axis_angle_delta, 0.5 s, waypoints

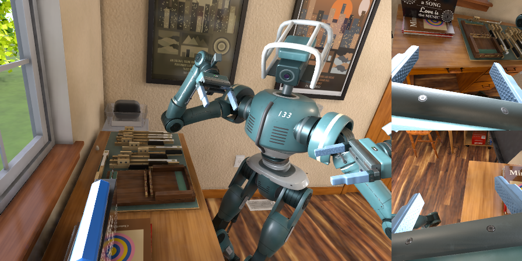R 343 -56 417, 27 78 -57, 96 -24 14, 110. L 299 291 356, 59 -70 -41, -74 -67 9, 110. Base. Camera 919 441 631, -64 -67 -39, -75 65 11

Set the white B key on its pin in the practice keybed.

right position: -0.2 -12.9 0.1; rotation: -0.02 0.31 -0.95 33.5
left position: 0.0 0.0 0.1
base: 0.0 0.0 0.0
